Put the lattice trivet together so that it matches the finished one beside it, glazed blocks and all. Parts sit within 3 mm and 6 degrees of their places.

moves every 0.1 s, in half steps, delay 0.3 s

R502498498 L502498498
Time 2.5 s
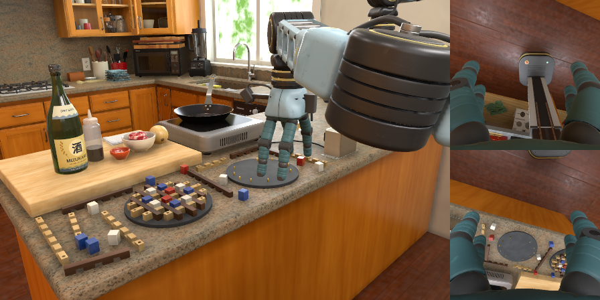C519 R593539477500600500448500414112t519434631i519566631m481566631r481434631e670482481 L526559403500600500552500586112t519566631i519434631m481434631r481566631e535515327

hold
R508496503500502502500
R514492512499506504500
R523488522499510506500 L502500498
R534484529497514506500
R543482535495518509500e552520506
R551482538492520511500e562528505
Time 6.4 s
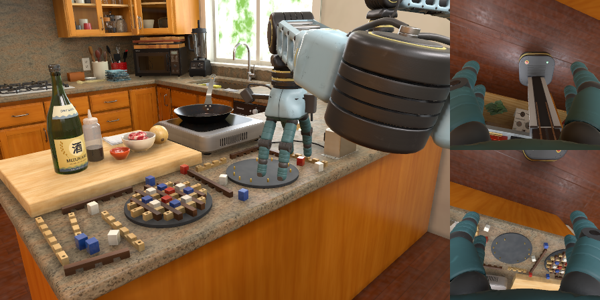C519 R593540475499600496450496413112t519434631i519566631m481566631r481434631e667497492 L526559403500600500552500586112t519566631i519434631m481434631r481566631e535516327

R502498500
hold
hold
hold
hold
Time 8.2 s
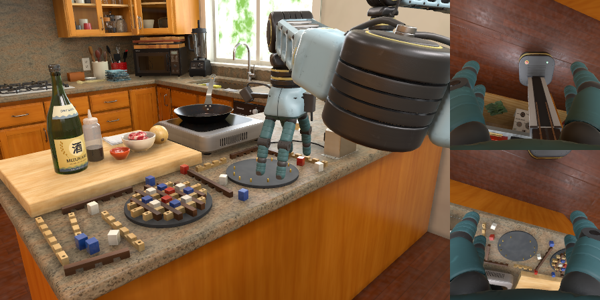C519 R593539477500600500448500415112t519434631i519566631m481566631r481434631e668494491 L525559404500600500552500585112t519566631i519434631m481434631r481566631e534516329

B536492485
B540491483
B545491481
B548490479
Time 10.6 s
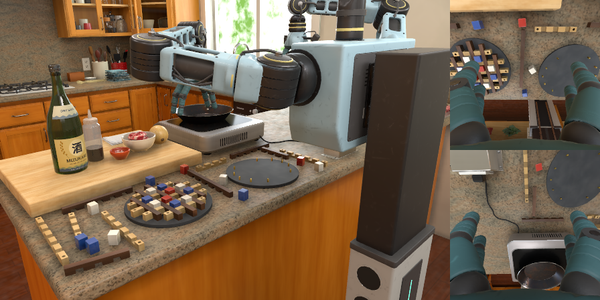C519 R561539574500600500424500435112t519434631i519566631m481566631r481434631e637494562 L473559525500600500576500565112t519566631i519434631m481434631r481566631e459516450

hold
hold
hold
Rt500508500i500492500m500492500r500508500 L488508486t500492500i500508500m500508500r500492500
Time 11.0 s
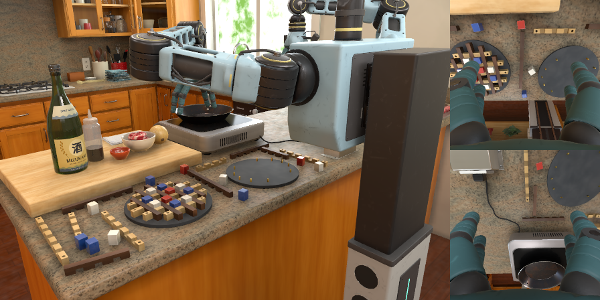C519 R561539574500600500424500436112t519434631i519566631m481566631r481434631e636494563 L473559526500600500576500565112t519566631i519434631m481434631r481566631e458516451

Rt500512500i500488500m500488500r500512500 L476514468500502500500t500488500i500512500m500512500r500488500
Rt500511500i500489500m500489500r500511500 L459524447t500488500i500512500m500512500r500488500
Rt500511499i500489499m500489499r500511499 L447532434500504500500t500489500i500511500m500511500r500489500
Rt500511500i500489500m500489500r500511500 L438540424500504500500t500489500i500511500m500511500r500489500
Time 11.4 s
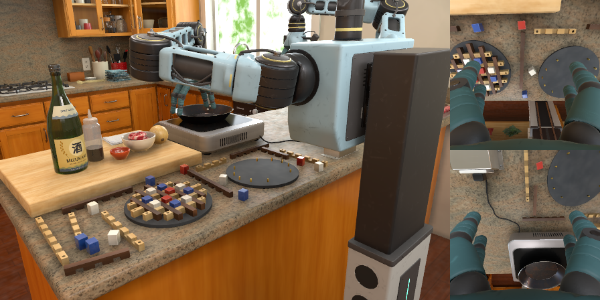C519 R561539575500600499424500436108t519438632i519562632m481562632r481438632e636494563 L472560525500600500576500565108t519562631i519437631m481437631r481563631e458516451

Rt500511500i500489500m500489500r500511500 L433544419500506500500t500489500i500511500m500511500r500489500
Rt500512500i500488500m500488500r500512500 L431544419500506500500t500489500i500511500m500511500r500489500
Rt500512500i500489500m500489500r500511500 L431544417t500489500i500511500m500511500r500489500
Rt500512500i500489500m500489500r500511500 L431542417498506500500t500489500i500511500m500511500r500489500
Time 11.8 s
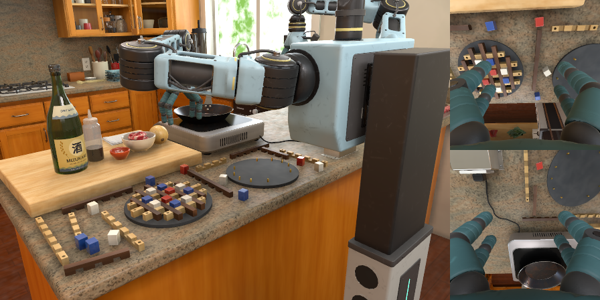C519 R561539574500600500424500436083t519451631i519550631m481550631r481450631e636494563 L464565516500600500578500563083t519549631i519449631m481449631r481551631e455519440

Rt500512500i500488500m500488500r500512500 L433544417t500488500i500511500m500511500r500489500
Rt500512500i500488500m500488500r500512500 L433544419500506502500t500488500i500512500m500512500r500488500
Rt500505500i500488500m500488500r500512500 L433544419t500493500i500512500m500512500r500488500
Rt500505500i500494500m500494500r500506500 L431542419500506502500t500494500i500506500m500506500r500494500
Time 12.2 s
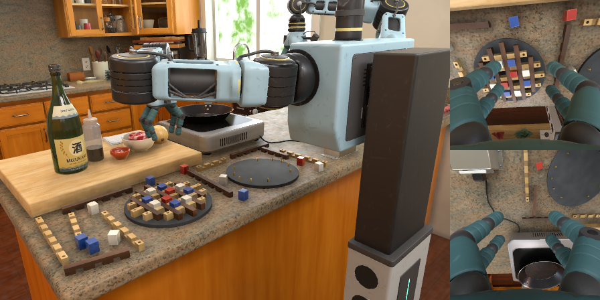C519 R561539574500600500424500436056t519465631i519538631m481538631r481462631e636494563 L452573502501600500580499561057t519536631i519462632m481462632r481538631e455524425

Rt500503500i500494500m500494500r500506500 L431542419i500506499m500506499r500494499
Rt500507499i500493498m500493498r500507498 L431542419500506500500t500495499i500505499m500505499r500495499
Rt500501499i500498499m500498499r500502499 L433544417t500492498i500512497m500512497r500488497
Rt500499500i500499500m500499500r500501500 L433544417500504502500t500499500i500502500m500502500r500498500
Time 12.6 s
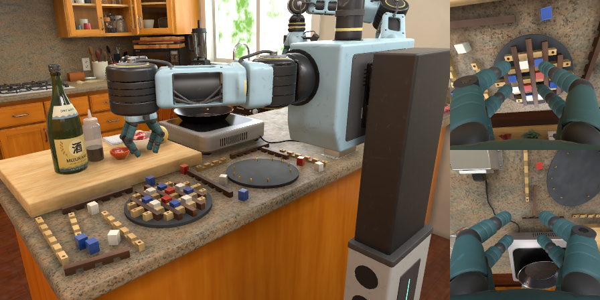C519 R561539574500600500424500436033t519476631i519525631m481525631r481475631e636494563 L438582486500600500582500558033t519524631i519474632m481474632r481526632e457527413

Rt500498501 L433544419498504502500t500502500
L433542419498506502500t500504501
L433542419500506502500
L433542419500506502500
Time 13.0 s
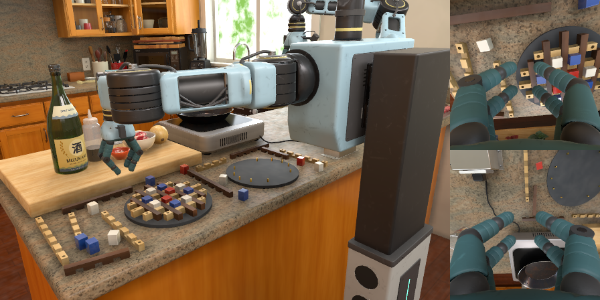C519 R561539574500600500424500436027t519478631i519522631m481522631r481478631e636494563 L426590472501600500583499555021t519519631i519481630m481481630r481519630e460529405

L433542419500504502500
L435542422500504502500
L440542426500504502500
L454542445500504502500
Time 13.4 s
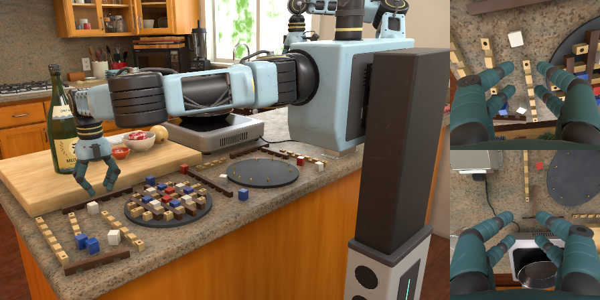C519 R561539574500600500424500436028t519478632i519522631m481522631r481478631e636494563 L413597458501600500585499552027t519522631i519479631m481479631r481521631e462530401

L469538463
L487526482
hold
L502502498
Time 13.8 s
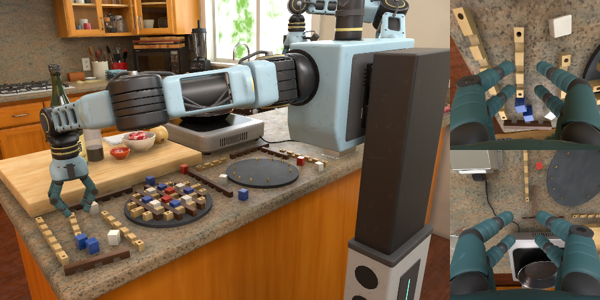C519 R561539574500600500424500436028t519478632i519522631m481522631r481478631e636494563 L403605447501600500586499550027t519522631i519479631m481479631r481521631e462531401

hold
hold
hold
hold
R504500501 L504496501
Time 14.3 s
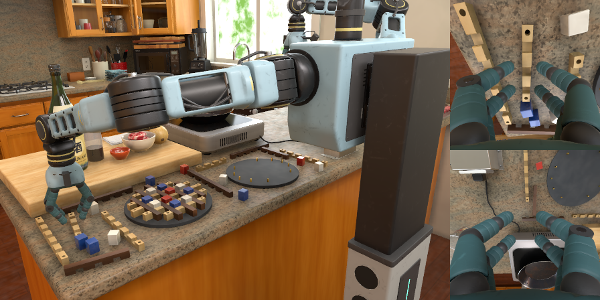C519 R561539574500600500424500436028t519478632i519522631m481522631r481478631e636494563 L402608445500600500587500550027t519522631i519479631m481479631r481521631e461532401

R506500501
hold
L504498499
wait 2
L504512501
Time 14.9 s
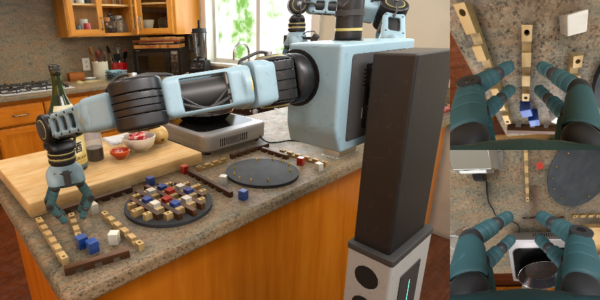C519 R561539574500600500424500436028t519478632i519522631m481522631r481478631e636494563 L402608445500600500587500550027t519522631i519479631m481479631r481521631e461532401

L504526503
L504534503
L504532503
L502520500
hold
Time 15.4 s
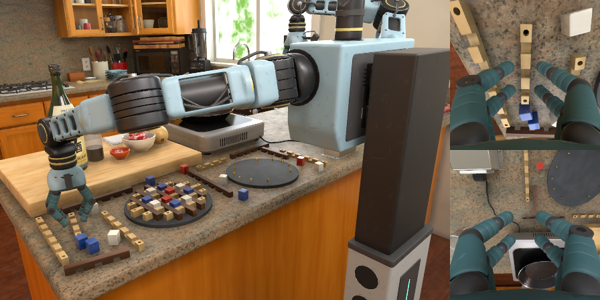C519 R561539574500600500424500436028t519478632i519522631m481522631r481478631e636494563 L402611445500600500586500550027t519522631i519479631m481479631r481521631e461533402

hold
L504498501
hold
Lt500495500i500505500m500505500r500495500
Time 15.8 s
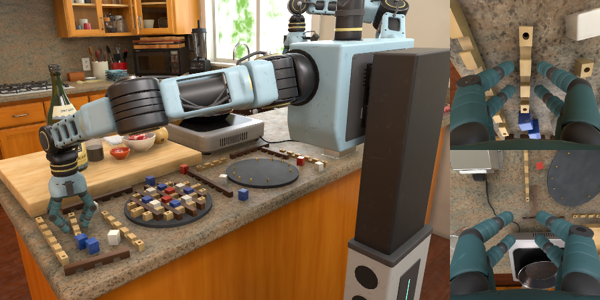C519 R561539574500600500424500436028t519478632i519522631m481522631r481478631e636494563 L402614446500600500587500550027t519522631i519479631m481479631r481521631e461534403

L502500500
Lt500495500i500505500m500505500
Lt500495500i500505500m500505500r500495500
L502500498t500495500i500505500m500505500r500495500
Lr500495500
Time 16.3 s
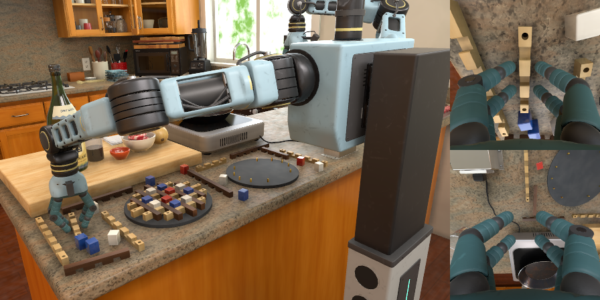C519 R561539574500600500424500436028t519478632i519522631m481522631r481478631e636494563 L402614446500600500587500550021t519519631i519481631m481481631r481519631e461534403

Lt500496498i500506498m500506498r500494498
Lt500491496i500514494m500514494r500487494
L502496500t500488494i500519491m500519491r500482491
L502486500t500489495r500483492
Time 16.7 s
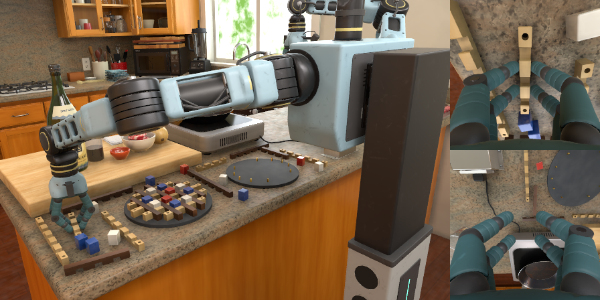C519 R561539574500600500424500436028t519478632i519522631m481522631r481478631e636494563 L402615446500600500587500550012t519514631i519486631m481486631r481514631e461534403

L504470501500502500500t500488495i500520491m500519491r500482492
L513438508500504500500t500487494i500521489m500521489r500480490
L525410520500508500500i500522489m500522489
L556400547500518500500
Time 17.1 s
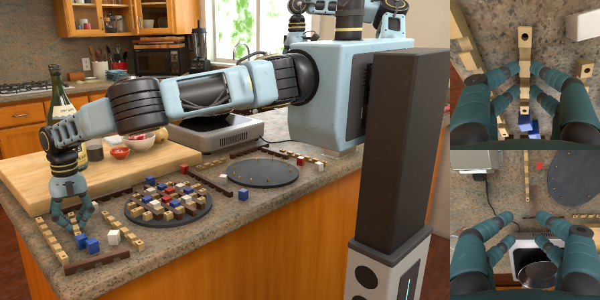C519 R561539574500600500424500436028t519478632i519522631m481522631r481478631e636494563 L402614446500600500587500550008t519512630i519487631m481487631r481512630e461534403

L583408571500528500500
L608430593500536500500
L618450604500540498500
L626468608500542498500
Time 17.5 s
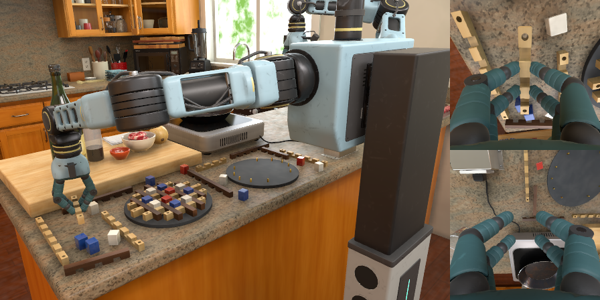C519 R561539574500600500424500436028t519478632i519522631m481522631r481478631e636494563 L406601449500600500589500546008t519512630i519488630m481488630r481512630e462531399

R502500500 L627476610500542498500
L627484610500542498500
L627488610500544498500e470502566
L629494610500544498500e468498580
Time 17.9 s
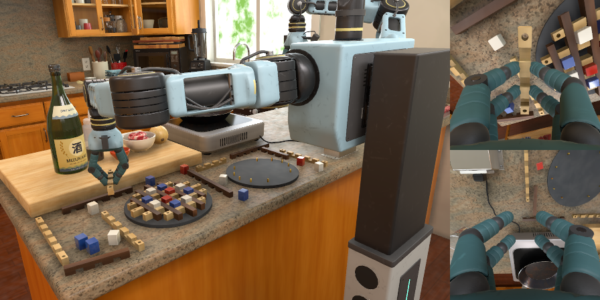C519 R561539574500600500424500436028t519478632i519522631m481522631r481478631e636494563 L422592463499600500596501528008t519512630i519488630m481488630r481512630e462530399

L629500610500544498500
L629506610500544498500
L629510610500542498500
L630514608500542498500
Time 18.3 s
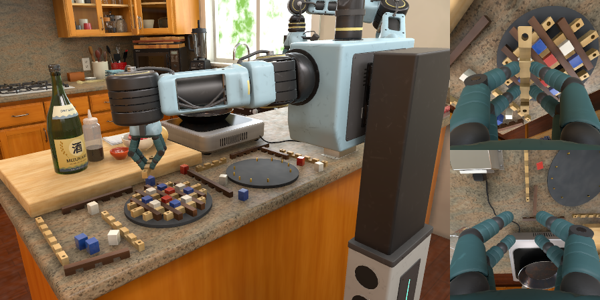C519 R561539574500600500424500436028t519478632i519522631m481522631r481478631e636494563 L444589482499600499600501502008t519512630i519488630m481488630r481512630e458530409

L630520608500542498500
L628526608502544498500
L628530608503544496500
L628532608502544498500e541516646
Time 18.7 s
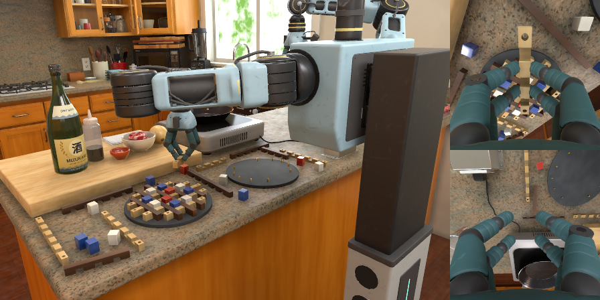C519 R561539574500600500424500436028t519478632i519522631m481522631r481478631e636494563 L468591504499600499597501474008t519512630i519488630m481488630r481512630e454532429

L628534606502542498500
L628536606502542498500
L623538601502540498500
L603542584502534498500
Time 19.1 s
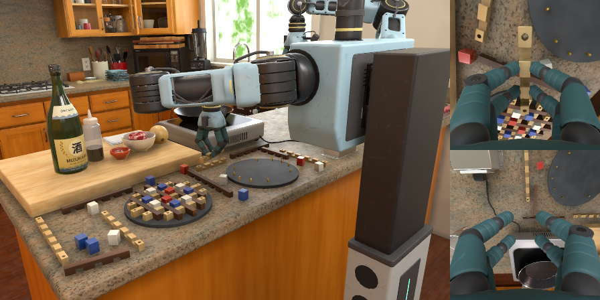C519 R561539574500600500424500436028t519478632i519522631m481522631r481478631e636494563 L489595522500600499587500450008t519512630i519488630m481488630r481512630e458535454

L579542564502526498500
L547532535502516498500
hold
L506504501
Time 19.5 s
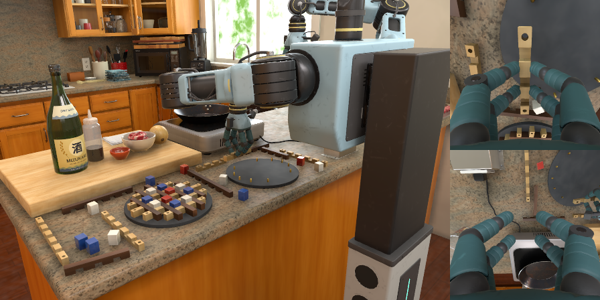C519 R561539575500600500424500436028t519478632i519522631m481522631r481478631e636494563 L510602540500600498573499431008t519512630i519488630m481488630r481512630e471539476

hold
L500500498502500500500
hold
hold
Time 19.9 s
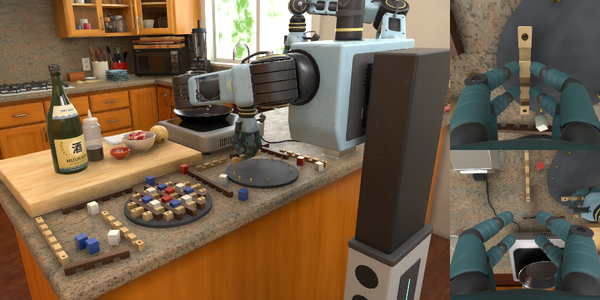C519 R561539575500600500424500436028t519478632i519522631m481522631r481478631e636494563 L516606545500600499568499426008t519512630i519488630m481488630r481512630e476541481

hold
hold
L499498496
L497498493
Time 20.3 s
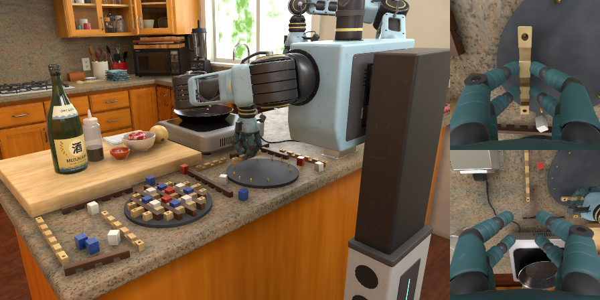C519 R561539575500600500424500436028t519478632i519522631m481522631r481478631e636494563 L516606545500600500568500426008t519512630i519488630m481488630r481512630e476541481

hold
Lt500488495i500523488r500479489
hold
hold
L498502498
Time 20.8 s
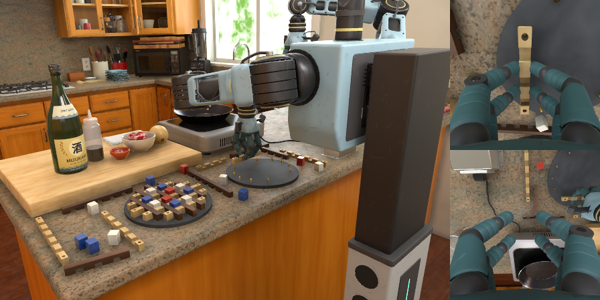C519 R561539575500600500424500436028t519478632i519522631m481522631r481478631e636494563 L516606545500600500568500426008t519512630i519488630m481488630r481512630e475541480

L498504498502502500500
L498508498
L500510498502502502500
L501512496
L501514496
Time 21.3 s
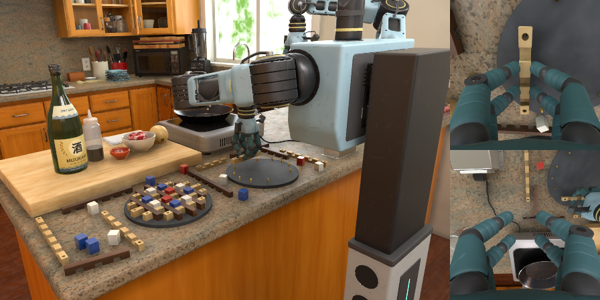C519 R561539575500600500424500436028t519478632i519522631m481522631r481478631e636494563 L515607545500600500567500426008t519512630i519488630m481488630r481512630e475541480

L501514496
L500514498
L500512498
L498512498
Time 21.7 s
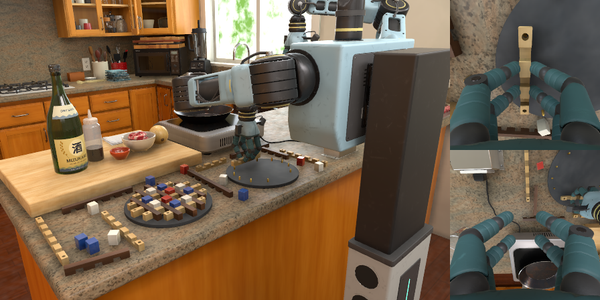C519 R561539575500600500424500436028t519478632i519522631m481522631r481478631e636494563 L515609545499600500567501426008t519512630i519488630m481488630r481512630e476542480

L499512496
hold
hold
Lt500489495i500521489m500521489r500480490
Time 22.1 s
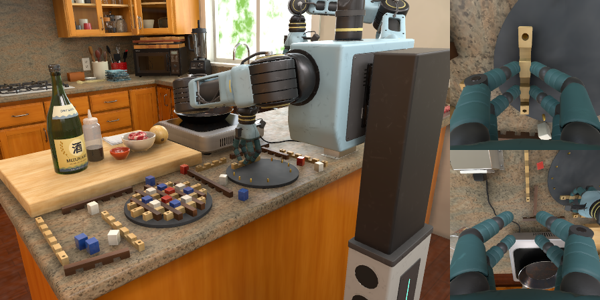C519 R561539575500600500424500436028t519478632i519522631m481522631r481478631e636494563 L515612545499600500567501426008t519512630i519488630m481488630r481512630e476543480

L500500498t500494498i500510496m500510496r500490496
L500498498t500501500i500499500m500499500r500501500
L500496498t500502500i500498500m500497500r500502500
L500492498t500504500i500496500m500496500r500504500
L500478498t500507500i500493500m500493500r500507500
L496460497t500507500i500492500m500493500r500507500
L475446506i500494500
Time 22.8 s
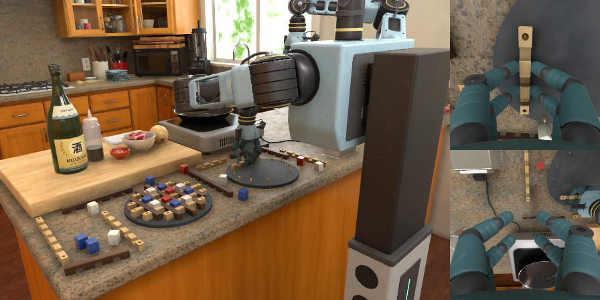C519 R561539575500600500424500436028t519478632i519522631m481522631r481478631e636494563 L515612545499600500567501426012t519514630i519486631m481486631r481514630e476543480

L449444519500502498500i500497500
L412466535t500501501r500501501
L388496546498502498500
L392524545498502500500
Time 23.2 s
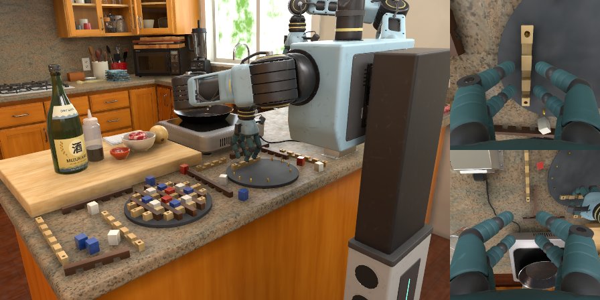C519 R561539575500600500424500436028t519478632i519522631m481522631r481478631e636494563 L514606545499600501567501426026t519521630i519479631m481479631r481521630e475541480

L416536534
L451530517
hold
hold
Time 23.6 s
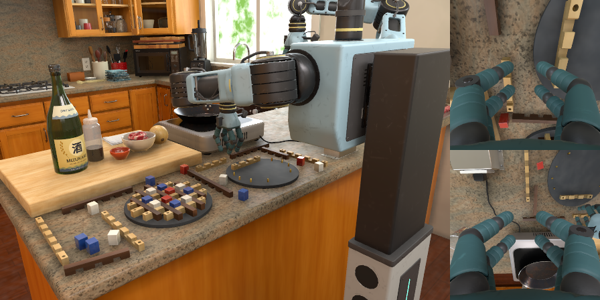C519 R561539575500600500424500436028t519478632i519522631m481522631r481478631e636494563 L498604553501600499566499425028t519522631i519478631m481478631r481522631e475539480

hold
hold
L498516498502502500500
L496532497
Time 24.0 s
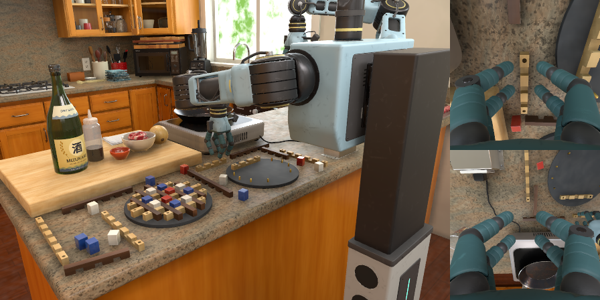C519 R561539575500600500424500436028t519478632i519522631m481522631r481478631e637494563 L492608555500600499566499425028t519522631i519478631m481478631r481522631e476540481

L496540497
L499534496
L500520498
L501510496
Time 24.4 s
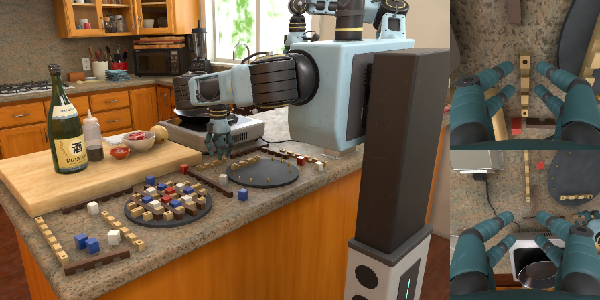C519 R561539575500600500424500436028t519478632i519522631m481522631r481478631e636494563 L491610555500600500565500424028t519522631i519478631m481478631r481522631e476541481

hold
hold
hold
Lt500494500i500505501m500505501r500494500
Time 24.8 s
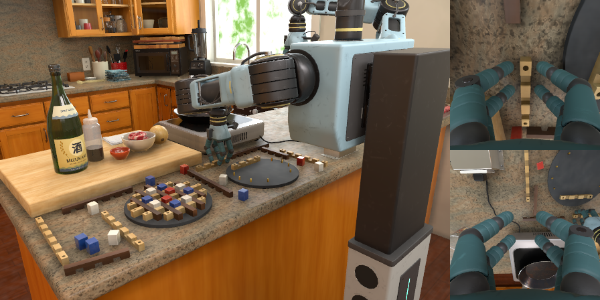C519 R561539575500600500424500436028t519478632i519522631m481522631r481478631e636494563 L491615555500600500565500424028t519522631i519478631m481478631r481522631e477544481

Li500510501m500510501
Li500510500m500510500r500494499
Lt500494500i500506500m500506500r500494500
Lt500497499i500503499m500503499r500495499
Lt500492497i500510496m500510496r500488496
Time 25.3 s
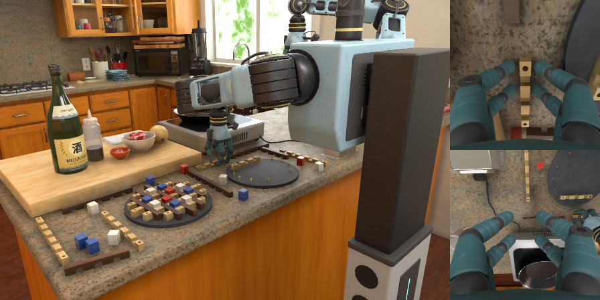C519 R561539575500600500424500436028t519478632i519522631m481522631r481478631e636494563 L491615555500600500565500424020t519518631i519481631m481481631r481518631e477544481

L500496498t500488494i500519490m500519490r500481491
L500488498t500487494i500521489m500521489r500480490
L503474496i500520490m500520490
L516446486t500487494i500521489m500521489r500479489
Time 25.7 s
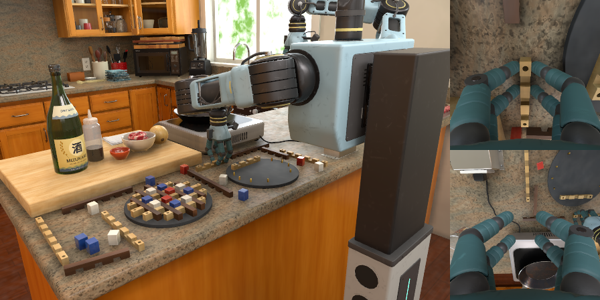C519 R561539575500600500424500436028t519478632i519522631m481522631r481478631e636494563 L491615555500600500565500424011t519514631i519487631m481487631r481514631e477544481

L538420475i500522489m500522489r500478489
L573412456500498500500
L602422438
L625440423
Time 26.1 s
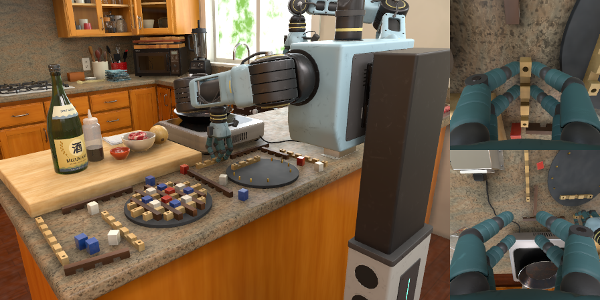C519 R561539575500600500424500436028t519478632i519522631m481522631r481478631e636494563 L492611555500600500565500424008t519513630i519488630m481488630r481513630e476542481

L635458419
L640482418498498498500
L640504416
L640528418
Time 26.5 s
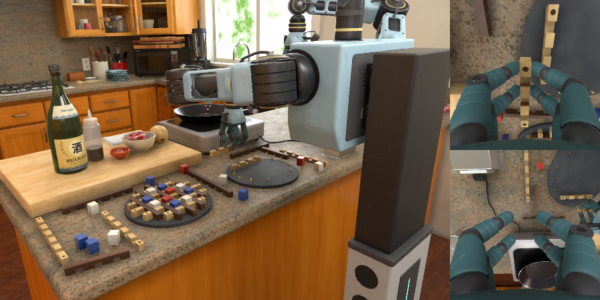C519 R561539575500600500424500436028t519478632i519522631m481522631r481478631e636494563 L504599548499600501566501425008t519513630i519488630m481488630r481512630e472536478

L633544421
L611552434498498498500
L582552449
L547538469
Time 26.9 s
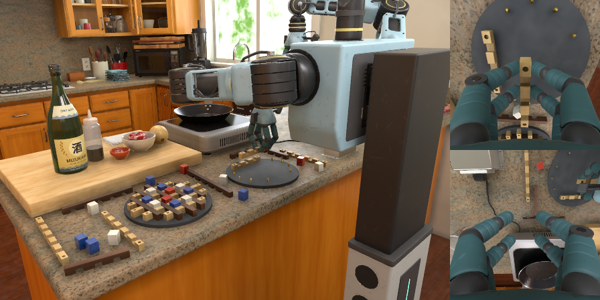C519 R561539575500600500424500436028t519478632i519522631m481522631r481478631e636494563 L528596534499600501566501425008t519513630i519488630m481488630r481512630e475537480

hold
hold
hold
hold
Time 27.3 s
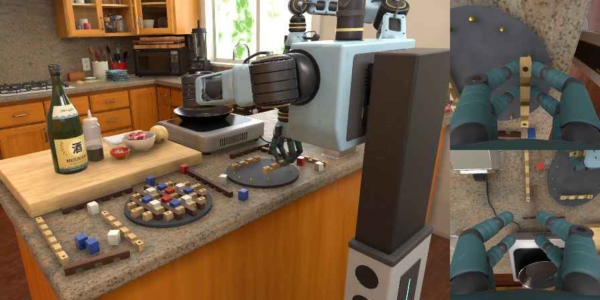C519 R561539575500600500424500436028t519478632i519522631m481522631r481478631e636494563 L547606523500600500567500426008t519513630i519488630m481488630r481512630e481542485

hold
L500502498
L498506500500500502500
L498512500
L498514498
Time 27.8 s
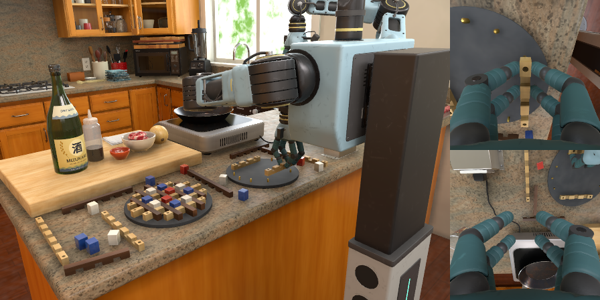C519 R561539575500600500424500436028t519478632i519522631m481522631r481478631e636494563 L548606523500600500567500426008t519513630i519488630m481488630r481512630e481543485

L501514496
L501512496
L500512498
L498512498
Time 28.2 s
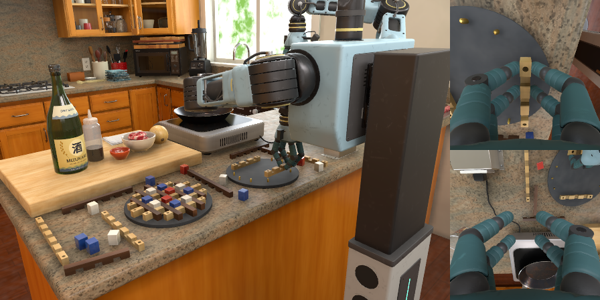C519 R561539575500600500424500436028t519478632i519522631m481522631r481478631e636494563 L547608523499600500567500426008t519513630i519488630m481488630r481512630e482543485

L498514498
L499514496
L501510496
L501506496
